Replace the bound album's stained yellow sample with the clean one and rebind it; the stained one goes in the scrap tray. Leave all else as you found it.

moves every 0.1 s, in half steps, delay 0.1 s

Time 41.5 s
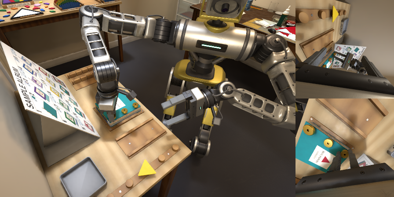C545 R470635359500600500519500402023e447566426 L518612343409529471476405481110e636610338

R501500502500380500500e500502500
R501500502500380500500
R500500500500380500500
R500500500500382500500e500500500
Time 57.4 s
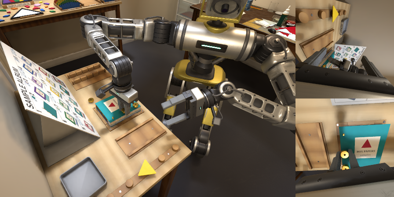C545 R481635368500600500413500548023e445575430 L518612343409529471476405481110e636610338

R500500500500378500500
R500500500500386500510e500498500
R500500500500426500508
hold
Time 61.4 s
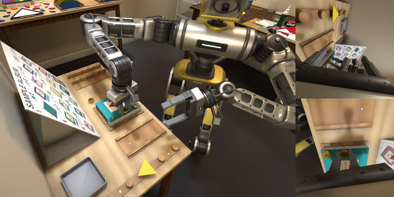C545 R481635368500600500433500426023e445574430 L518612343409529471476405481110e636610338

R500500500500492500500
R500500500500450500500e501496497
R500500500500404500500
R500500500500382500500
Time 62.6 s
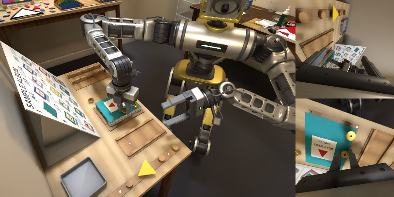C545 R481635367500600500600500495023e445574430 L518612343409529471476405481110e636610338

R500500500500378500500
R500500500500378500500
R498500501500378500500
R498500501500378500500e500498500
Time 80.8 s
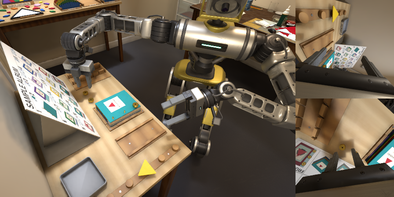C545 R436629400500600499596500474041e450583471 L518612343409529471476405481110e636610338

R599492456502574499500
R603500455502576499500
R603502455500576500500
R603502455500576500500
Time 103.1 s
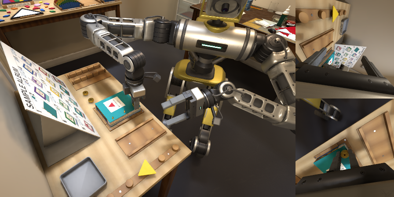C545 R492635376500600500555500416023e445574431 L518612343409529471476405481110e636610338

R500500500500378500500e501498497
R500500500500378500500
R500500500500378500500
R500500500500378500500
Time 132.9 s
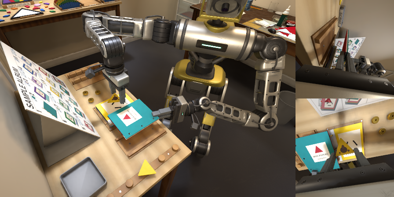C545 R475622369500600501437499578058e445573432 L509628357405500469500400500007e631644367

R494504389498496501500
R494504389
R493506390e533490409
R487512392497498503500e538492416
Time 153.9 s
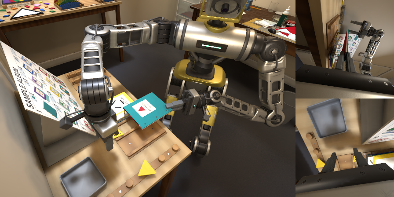C545 R469625326498600498434500575053e457572398 L523628367405500469500400500007e644646375

R505514526502586499507
R509526543504604499500
R511532555506606498504
R513536561506608498500
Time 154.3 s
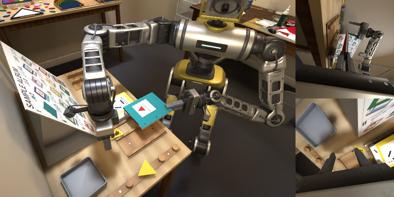C545 R471629332498600501488499599064e454574403 L523628367405500469500400500007e644646375

R513536561505608496500e477508542
R511528549502606495500e481504536
R509518531501600497500
R505510515501564497500
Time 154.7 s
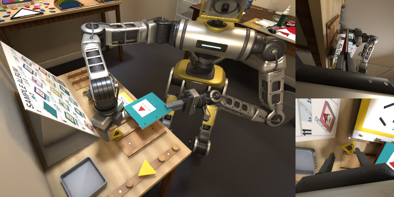C545 R473636344503600503561496579064e450575411 L523628367405500469500400500007e644645375

R502504506502524499503
hold
hold
hold
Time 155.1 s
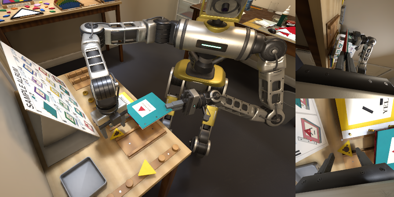C545 R474637345504600504575495566067e450576412 L523628367405500469500400500007e644645375

hold
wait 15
R500514500
R500528500
R500534500
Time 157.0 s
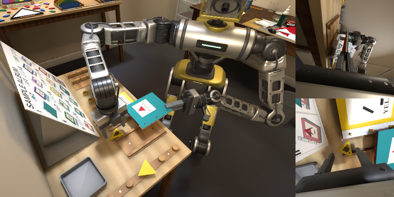C545 R474638345504600504575495566067e450577411 L523628367405500469500400500007e644645375

R500532500
R500526500
R500518500
R500508500
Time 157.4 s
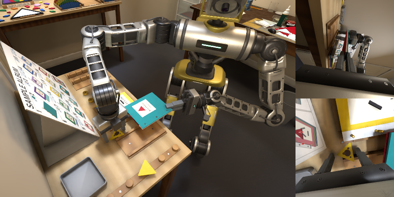C545 R473645345504600504575495566067e450579411 L523628367405500469500400500007e644645375

hold
hold
R502504499500500500478
hold
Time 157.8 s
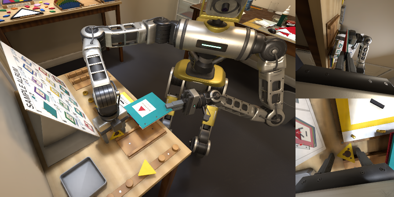C545 R473645345503600503575495566058e450579411 L523628367405500469500400500007e644645375

hold
R501502502
hold
R501502502499500498494
hold
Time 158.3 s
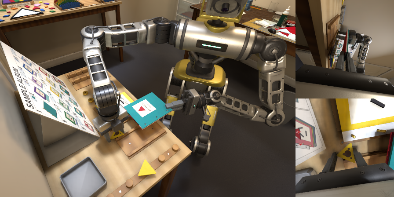C545 R474645345503600503575496566050e450579411 L523628367405500469500400500007e644645375

hold
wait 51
R500494500
R500482500502496499500
R500464500500474500500
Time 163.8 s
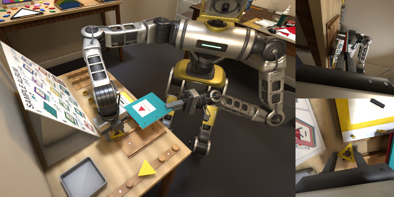C545 R474644345504600503575495566050e450579411 L523628367405500469500400500007e644645375

R499450496500452500500
R495444480500442500500
R494446460500440500500
R491464439500438500500
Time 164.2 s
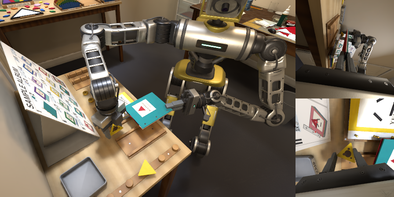C545 R473634342503600504548495587050e451575408 L523628367405500469500400500007e644645375

R486484426501438502500
R480498420499440504500
R474502420496440508500
R463504422493438511500
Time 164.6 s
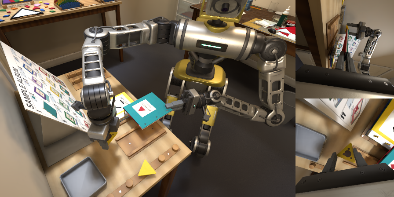C545 R470630327499600505506495600050e460575394 L523628367405500469500400500007e644645375

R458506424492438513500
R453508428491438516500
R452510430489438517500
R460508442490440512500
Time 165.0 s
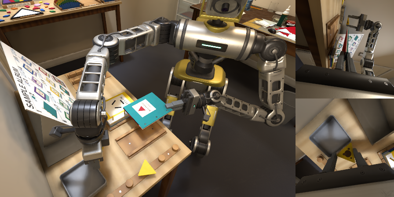C545 R460632309488599496456499590050e470576383 L523628367405500469500400500007e644645375

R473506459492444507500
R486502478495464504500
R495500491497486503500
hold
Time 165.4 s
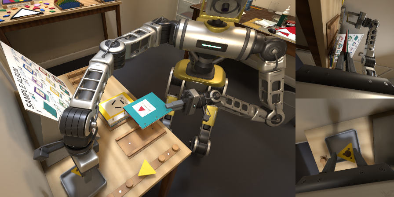C545 R456633303487599489434500575047e473578381 L523628367405500469500400500007e644645375

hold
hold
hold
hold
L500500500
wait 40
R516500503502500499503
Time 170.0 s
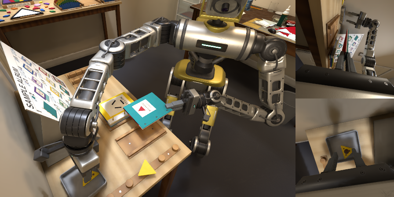C545 R456633303487598489434500575044e473577381 L523628367405500469500400500007e644645375

R536500506503502497508
R562498512504502494500
R582498515504502494506
R595498517506502494500
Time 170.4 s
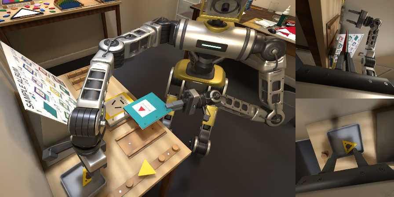C545 R466632305489599491435500576058e471577383 L523628367405500469500400500007e644645375

R602500519507504491505
R604500518507504491500
R602500519507502491505
R598498518506502492500
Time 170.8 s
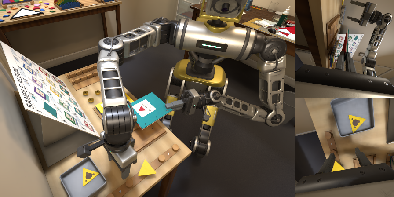C545 R490632309495600496436500577068e473576381 L523628367405500469500400500007e644645375

R591498516506502492500
R571500513506502494500
R550500508504502494500
R525500504
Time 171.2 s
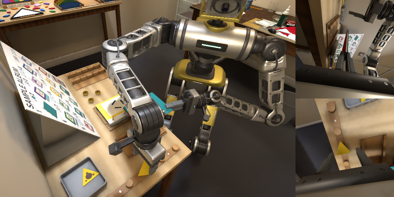C545 R504632312499600500438500578068e477576379 L523628367405500469500400500007e644645375

R507500502499500498503
R500500500
R500500500500500500500
hold
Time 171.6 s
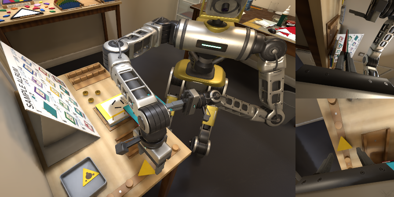C545 R506632313500600500438500578071e476576379 L523628367405500469500400500007e644645375

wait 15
R500514500
R500526500
R500536500
R503536501
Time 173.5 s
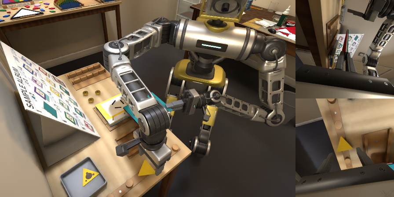C545 R506635312500600500438500578071e477579378 L523628367405500469500400500007e644645375

R503530501
R500520500
hold
R500504500
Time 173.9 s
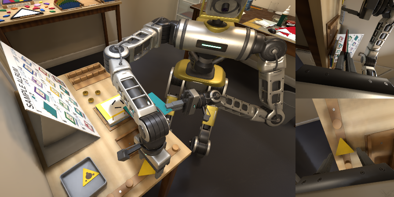C545 R507641313500600500438500578071e477581378 L523628367405500469500400500007e644645375

hold
R500500500500500500483
hold
hold
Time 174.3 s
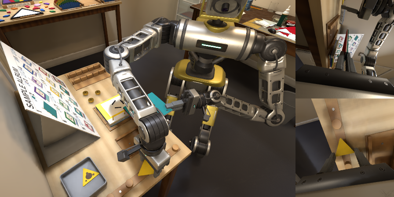C545 R507641313500600500438500578058e477581378 L523628367405500469500400500007e644645375

hold
hold
R500500500500500500495
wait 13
R500488500
R500474500
R500450500
R498432505
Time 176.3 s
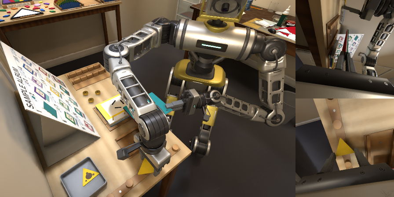C545 R507636313500600500438500578058e477578378 L523628367405500469500400500007e644645375

R481428530
R463442558
R450466580
R444488592
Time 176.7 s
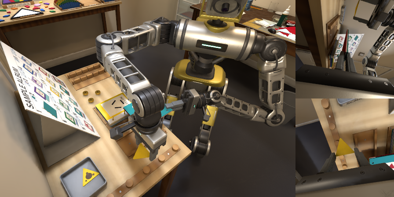C545 R500624323500600499438501578058e466573387 L523628367405500469500400500007e644645375

R441500596e427498588
R439502596e437496591
R440502598
R440502598
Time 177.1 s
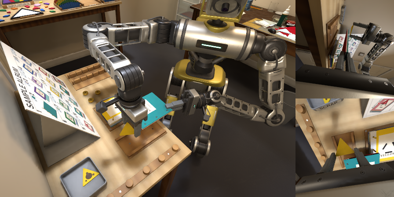C545 R487624343500600499438501578058e452573407 L523629367405500469500400500007e644646375

R439502596
R441502596
R444504599
R450508599
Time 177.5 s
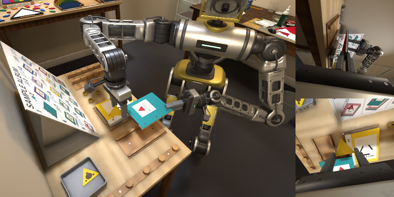C545 R475624364500600499438501578058e445575430 L523628367405500469500400500007e644646375

R476524594
R505540585
R519540565
R519530542
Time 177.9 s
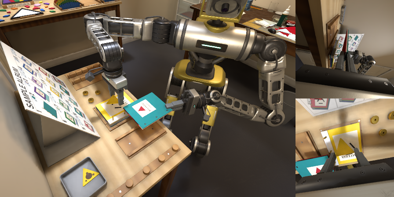C545 R473630381500600500438500578058e444579448 L523628367405500469500400500007e644646375

R514516521
R505506507
hold
hold
hold
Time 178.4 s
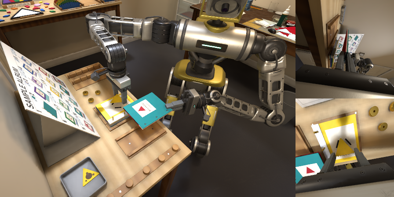C545 R475633384500600500438500578058e444579450 L523628367405500469500400500007e644646375

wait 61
R500512500500502500500
R502524499500504500500
R502526499
R500522500500502500500
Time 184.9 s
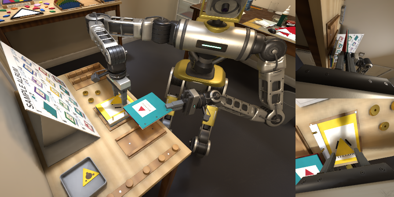C545 R475636384500600500439500579058e444580449 L523628367405500469500400500007e644646375

R501516502
R500512500
R500508500
hold
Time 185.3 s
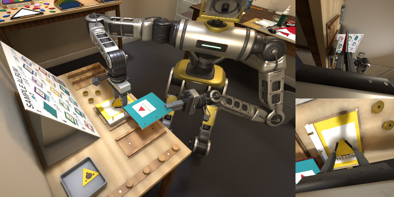C545 R475639384500600500440500580058e444581449 L523628367405500469500400500007e644646375

hold
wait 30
R500502500500500500510
R500500500
hold
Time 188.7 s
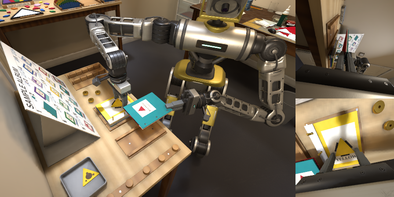C545 R475639384500600500440500580068e444581449 L523628367405500469500400500007e644646375

hold
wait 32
R500484500
R498468501500500500495
R482454504
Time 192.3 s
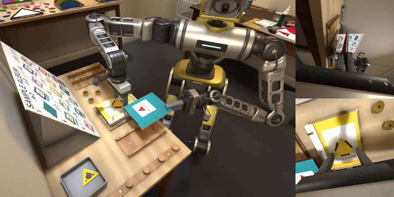C545 R475637384500600500440500580068e444580449 L523628367405500469500400500007e644646375

R462452507500500500489 L498500501
R434470513 L487500505
R414492516500500500489 L472500512
R407508518 L450502520
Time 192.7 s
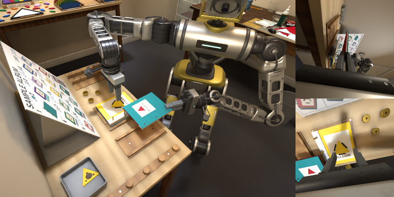C545 R465629386500600500440500580041e446580457 L521629368405500469500400500007e641647376

R409516518 L433502526e427516511
R414526516 L422504532e416514515
R427536516 L417502534e412512521
R446534511 L418504533e416510526
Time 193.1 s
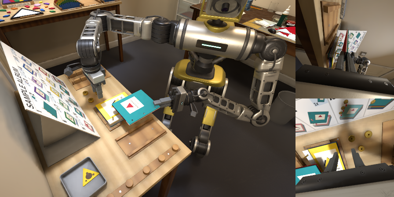C545 R446633389501600500440500580041e447580462 L506629374405500469500400500007e624650379

R464526506 L428502530e426504524
R484514504 L446502521
L463502515
R500500500 L482502509
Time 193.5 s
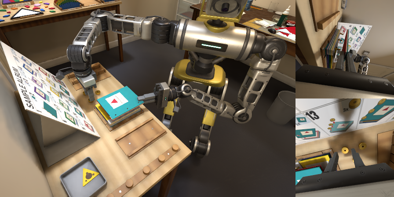C545 R440638391500600500440500580041e447581463 L491630379405500469500400500007e612651384

hold
L500500500
hold
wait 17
R500512500 L500504500
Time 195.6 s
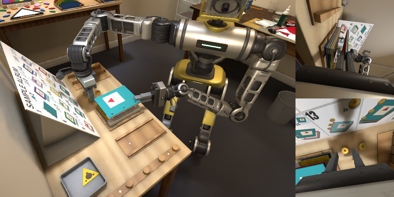C545 R440638391500600500440500580041e447581463 L491630380405500469500400500007e611651384

R501524502 L498510501
R501528502 L498512501
R501524502 L500510500
R500518500 L500510500e502500495
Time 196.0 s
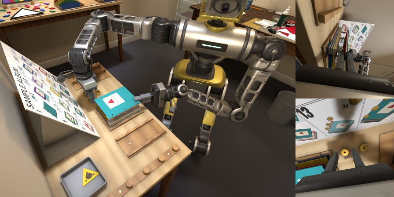C545 R440643391500600500440500580041e447581462 L490632380405500469500400500007e611651386

R500512500 L500510500e500498489
R500506500 L500506500
L500502500
hold
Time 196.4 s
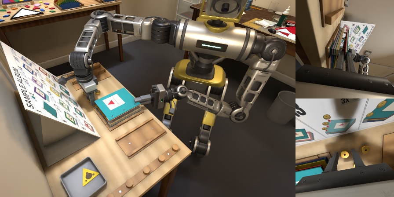C545 R440645391500600500440500580041e447581462 L490634380405500469500400500007e612651385

R500500500500500500460
hold
hold
hold
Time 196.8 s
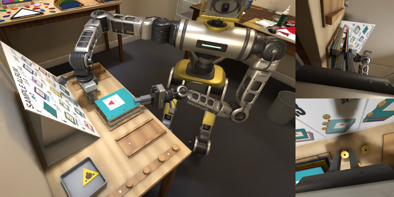C545 R440645391500600500440500580023e447581462 L490634380405500469500400500007e612651385

R500500500
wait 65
L499500498506500494500
L499500498512500485510
L499500498509500488507
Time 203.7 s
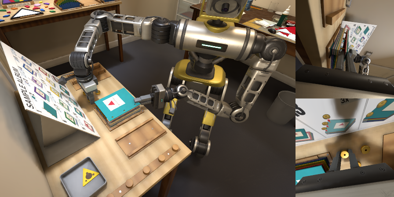C545 R440645391500600500440500580023e447581462 L490634380405508469493400495017e610650382

hold
hold
hold
L500500506504500494500
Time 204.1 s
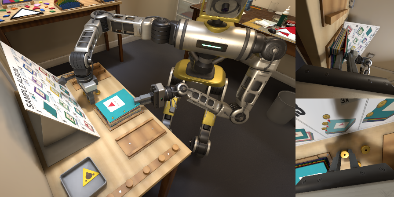C545 R440645391500600500440500580023e447581462 L490634380405509469493400494014e610650381

L501498515512500485503
L500498517518500479500
L497500516520500474500e464484483
L497500510522500471500e458480483
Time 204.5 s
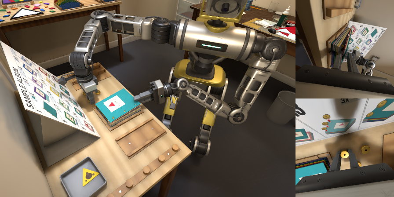C545 R440645391500600500440500580023e447581462 L490634383408525471479404483017e605647379

L496500508522500471503e457480488
L498502507523500470500
R500498500 L499504504522500473500
R500488500 L499508504516500479500
